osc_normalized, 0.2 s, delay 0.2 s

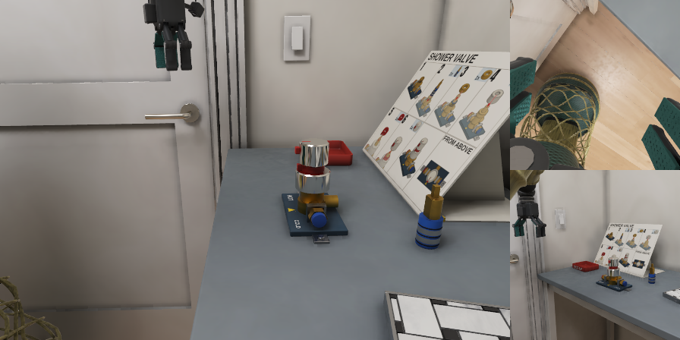R 607 -68 236, 0 0 -100, 0 -100 0, 112. Base. Camera 441 -878 278, 39 86 -33, 91 -41 -1

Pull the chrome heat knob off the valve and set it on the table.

[0.000, 0.000, 0.000, 0.000, 0.000, 0.000, -1.00, 0.002, 0.000, 0.000]
